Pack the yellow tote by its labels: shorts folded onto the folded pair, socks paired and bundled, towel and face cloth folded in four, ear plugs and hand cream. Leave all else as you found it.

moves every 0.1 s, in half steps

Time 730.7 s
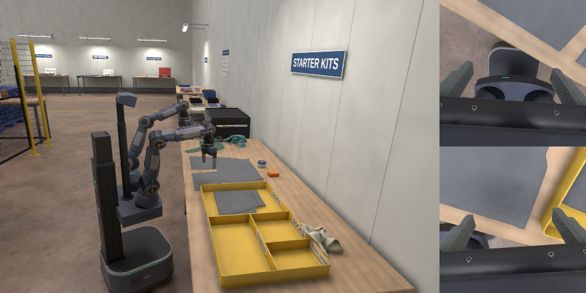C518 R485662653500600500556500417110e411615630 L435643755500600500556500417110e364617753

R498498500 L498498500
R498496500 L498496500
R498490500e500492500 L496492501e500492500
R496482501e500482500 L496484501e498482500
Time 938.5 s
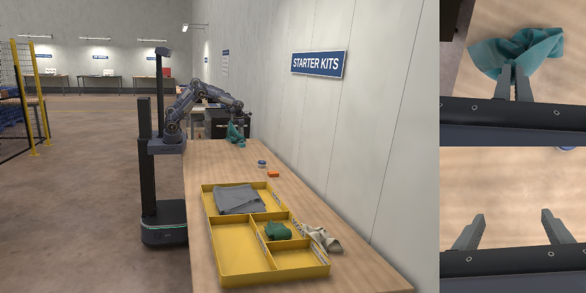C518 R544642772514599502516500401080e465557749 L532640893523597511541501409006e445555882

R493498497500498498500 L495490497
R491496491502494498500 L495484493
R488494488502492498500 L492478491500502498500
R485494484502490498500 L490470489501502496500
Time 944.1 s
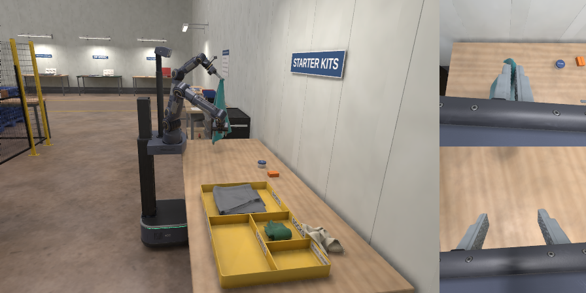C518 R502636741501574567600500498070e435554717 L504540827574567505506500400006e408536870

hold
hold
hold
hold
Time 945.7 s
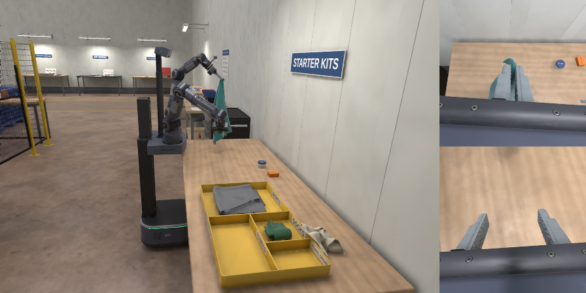C518 R502636741501574567600500498070e435554717 L504541827574567505506500400006e408536870

hold
hold
hold
hold
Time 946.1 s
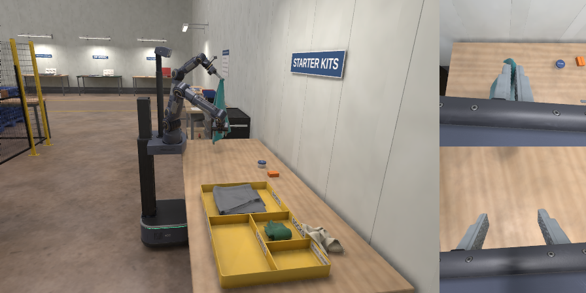C518 R502636741501574567600500498070e435554717 L504541827574567505506500400006e408536870

hold
hold
hold
hold
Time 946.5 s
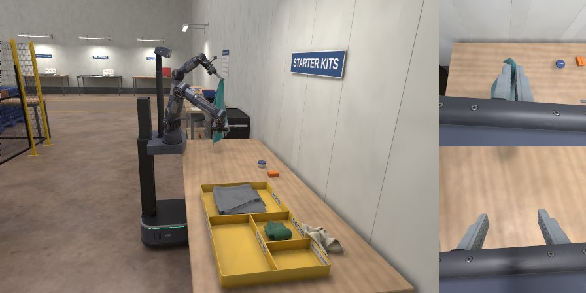C518 R502636741501574567600500498070e435554717 L504541827574567505506500400006e408536870

hold
hold
hold
hold
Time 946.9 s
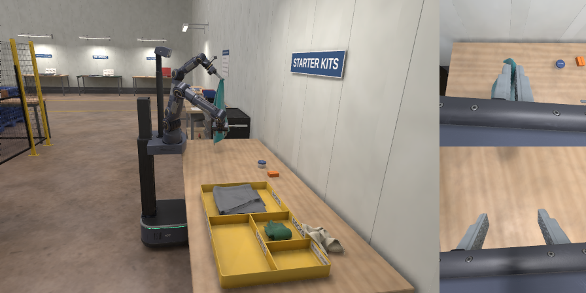C518 R502636741501574567600500498070e435554717 L504541827574567505506500400006e408536870

hold
hold
hold
hold
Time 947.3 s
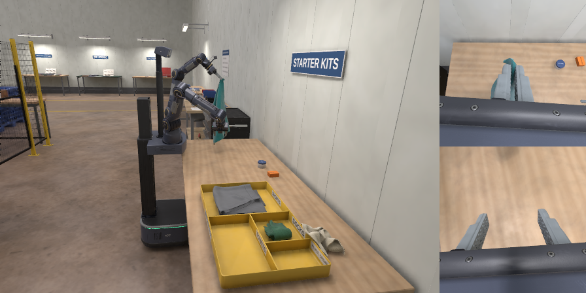C518 R502636741501574567600500498070e435554717 L504541827574567505506500400006e408536870

hold
hold
hold
hold
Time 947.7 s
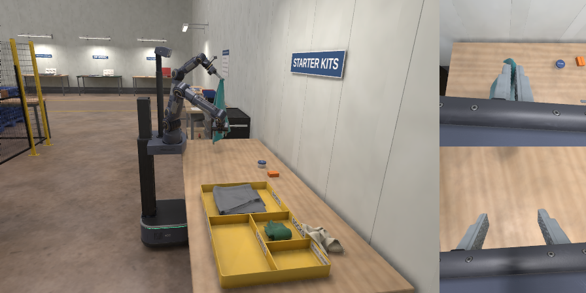C518 R502636741501574567600500498070e435554717 L504541827574567505506500400006e408536870

hold
hold
hold
hold
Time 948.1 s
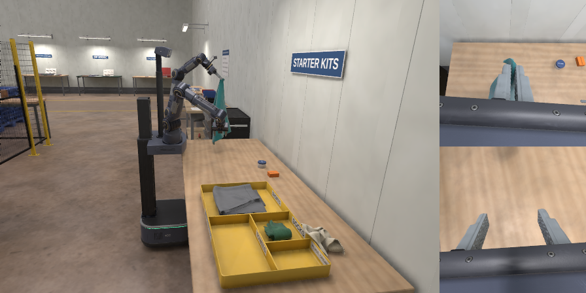C518 R502636741501574567600500498070e435554717 L504541827574567505506500400006e408536870

hold
hold
hold
hold
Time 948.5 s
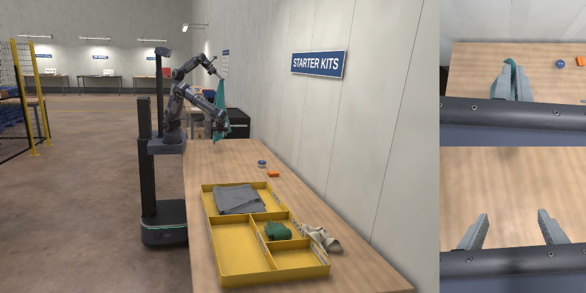C518 R502636741501574567600500498070e435554717 L504541827574567505506500400006e408536870

hold
hold
hold
hold
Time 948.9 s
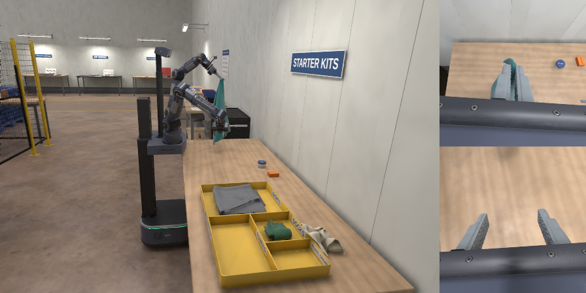C518 R502636741501574567600500498070e435554717 L504541827574567505506500400006e408536870

hold
hold
hold
hold
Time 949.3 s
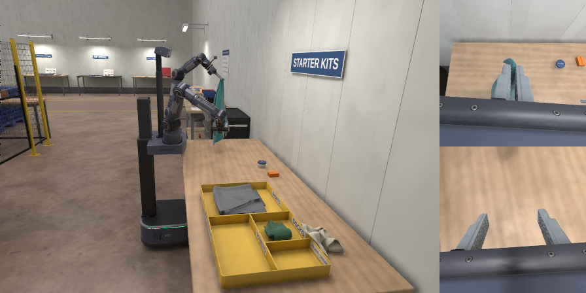C518 R502636741501574567600500498070e435554717 L504541827574567505506500400006e408536870

hold
hold
hold
hold
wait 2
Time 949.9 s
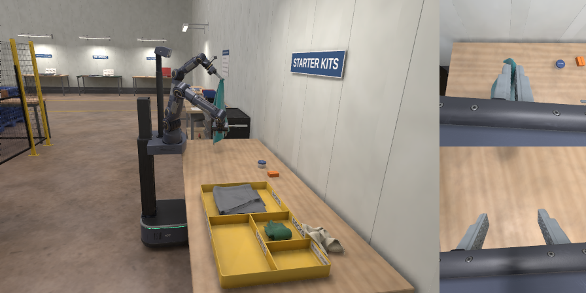C518 R502636741501574567600500498070e435554717 L504541827574567505506500400006e408536870

hold
hold
hold
hold
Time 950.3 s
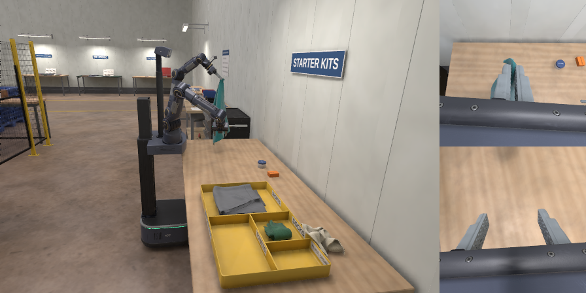C518 R502636741501574567600500498070e435554717 L504541827574567505506500400006e408536870

hold
hold
hold
hold
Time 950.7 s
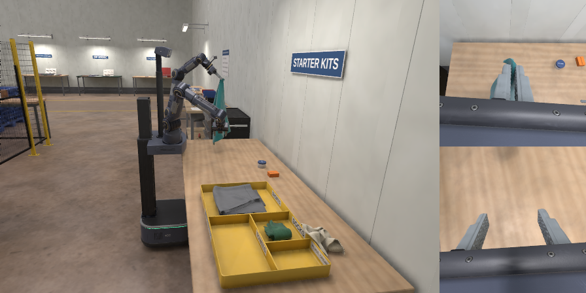C518 R502636741501574567600500498070e435554717 L504540827574567505506500400006e408536870

hold
hold
hold
hold
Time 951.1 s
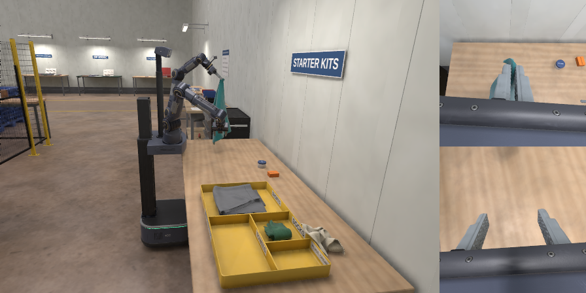C518 R502636741501574567600500498070e435554717 L504541827574567505506500400006e408536870

hold
hold
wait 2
R498498502502500500500 L496498503500502500500
R498500502 L496498503500504500500
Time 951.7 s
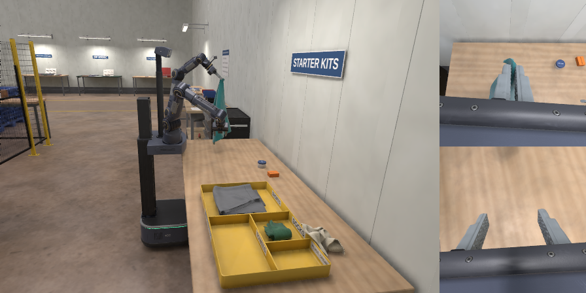C518 R502636741501574567600500498070e435554717 L504541827574567505506500400006e408536870

R498500502 L494498503500506500500
R501500504502500500500 L494498501500510500500
R501500506 L494498501500512498500
R501502506502498500500 L492500503500512498500
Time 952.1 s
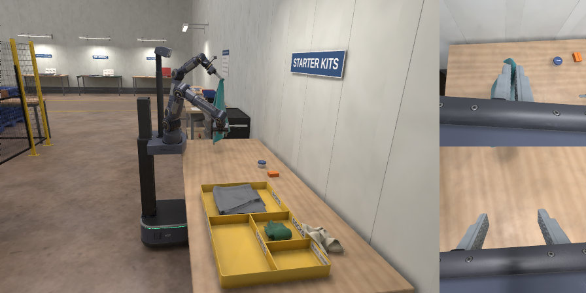C518 R503636741501573568600500498070e435554716 L504541827574567500499500400006e406536873

R501502506504498499500 L492498503500514500500
R503502506504500499500 L492500501500518500500
R503504506504500499500 L492498501500520500500
R503504508504500499500 L490498504500518500500
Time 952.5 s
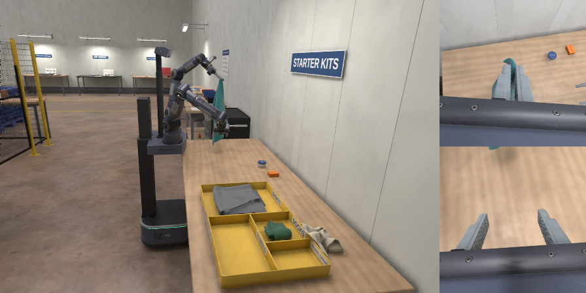C518 R504637742501571570600500499070e437556715 L503541827574567490487501401006e405537876

R503502508504500499500 L492500501498518500500
R503502508504500499500 L492500501498520500500
R503504508504500499500 L492500501500520500500
R503504508504500499500 L490500502500520500500
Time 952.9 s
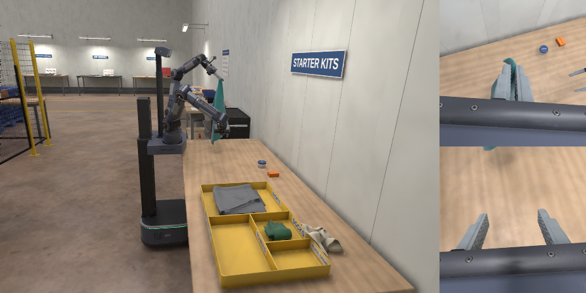C518 R505638744501569572600500499070e439558714 L502541827572567481474500403006e403537880

R503502506504500499500 L490500502500520500500
R503502506504500499500 L492500501500520500500
R503504506504498501500 L492500501500520500500
R503504508504498501500 L492498501500518500500
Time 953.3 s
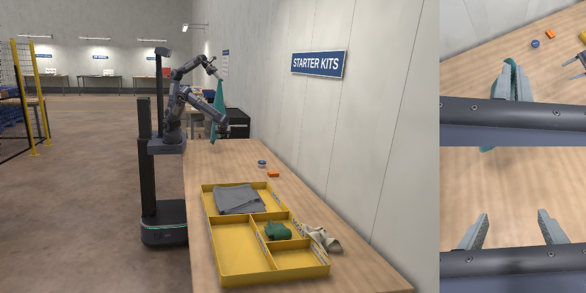C518 R507640745500566575600500499070e440560712 L501541827567567469458500409006e402538882

R503502508504500499500 L492498501500518500500
R503502508504500499500 L492500501500520500500
R503504506504500499500 L492500501500520500500
R503504508504500499500 L492500501498520500500
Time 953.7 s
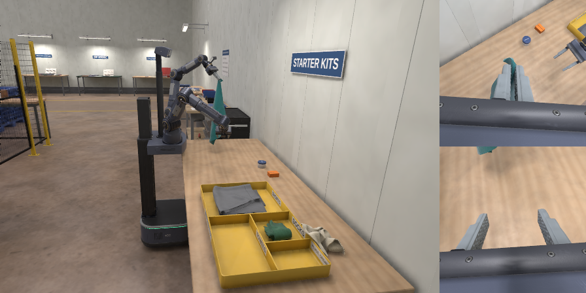C518 R508641746500564577600500500070e442561711 L500542827562567460445500416006e402538884

R503502508504500499500 L492500501498520500500
R503502508504500499500 L492502501500520500500
R503504506504500499500 L492502499500520500500
R503504506504500499500 L492500501500520500500
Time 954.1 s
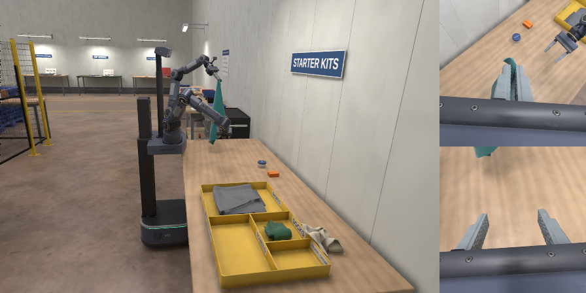C518 R509642747500561579600500500070e443563710 L498542826555567450433500426006e402538885

R503502506504500499500 L492498501500520500500
R503502506504500499500 L492500501500518500500
R503504506504500499500 L492500501500520500500
R503504508504500501500 L492500501500520500500
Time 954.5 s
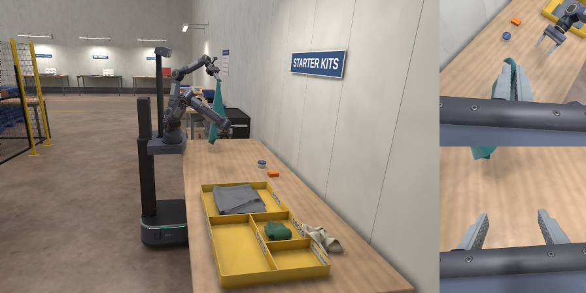C518 R510643748500559581600500500070e445565709 L497542826547567443423500437006e405539885

R503504508504500501500 L494502501500520498500
R503502508504498499500 L492502501500520500500
R503502506504498499500 L492500503500520500500
R503502506504500499500 L492500501500518500500
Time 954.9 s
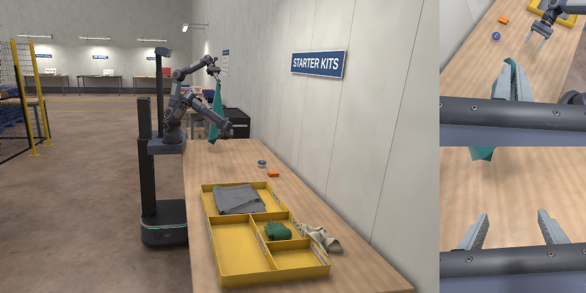C518 R511644749499557582600500501070e447568708 L497543826539567437415500447006e408539885

R503504508504500499500 L492502501500518500500
R503504508504500499500 L492502501498520500500
R503502508504500499500 L492504501498520500500
R503502506504500499500 L492504501500520500500
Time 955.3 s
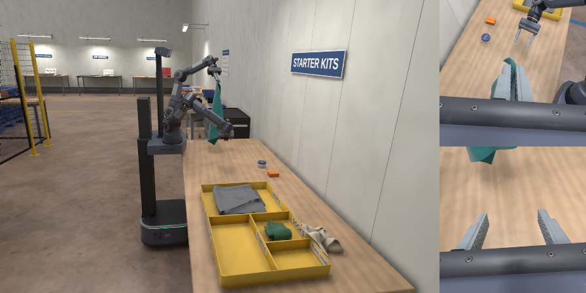C518 R513645751499554584600500501070e448570707 L496544826528567431407500462006e411540885

R503504506504500499500 L492504501500520500500
R503504506504500499500 L492504501500520500500
R503502508504500499500 L494506501500518500500
R503502508504498499500 L494508501500516500500
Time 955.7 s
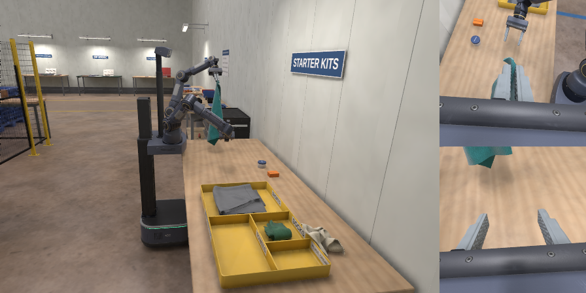C518 R514646752499551586600500501070e450572706 L495545826518567428403500476006e416541884

R503502506504498499500 L494514503500512500500
R501502506504500501500 L494524503500508500500
R501502506 L494532503
R501502506502500500500 L496534503500502500500
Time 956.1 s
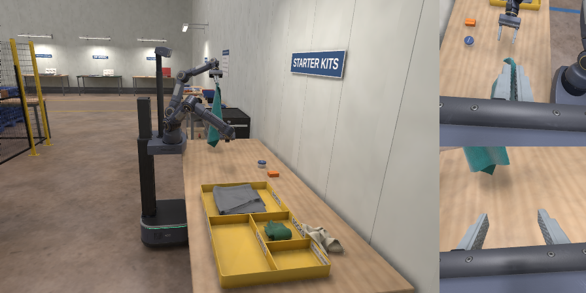C518 R515647753499548587600500501070e451574706 L494549826513567427402500483006e416541885

R501502504 L496534503500502500500
R500500502502500500500 L498528502
R500500502502500500500 L496520503500502500500
L496512503
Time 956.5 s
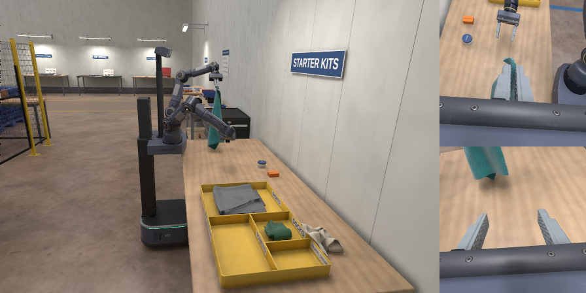C518 R516648753499547588600500502070e452575705 L494557826512567427401500484006e415541886

R498498502 L496506503
R498498502 L496502503
hold
hold
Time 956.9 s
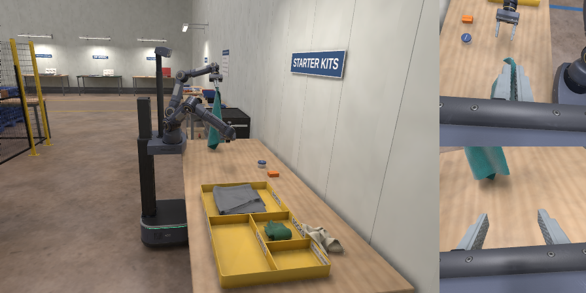C518 R516648753499547588600500502070e452575705 L494558826511567427401500484006e414541887

hold
hold
hold
hold
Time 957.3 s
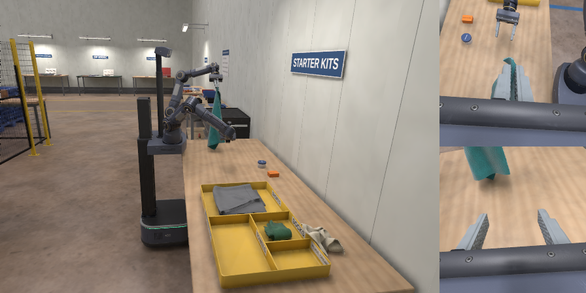C518 R516648753499547588600500502070e452575705 L494558826511567427401500484006e414541887

hold
hold
hold
hold
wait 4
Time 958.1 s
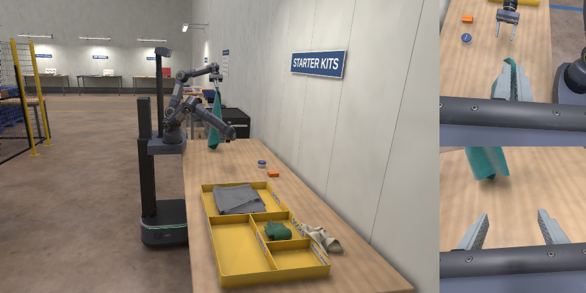C518 R516648753499547588600500502070e452575705 L494558826511567427401500484006e414541887

hold
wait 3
R499498506500498500500
R502500514502496500500
R506502523502492500500
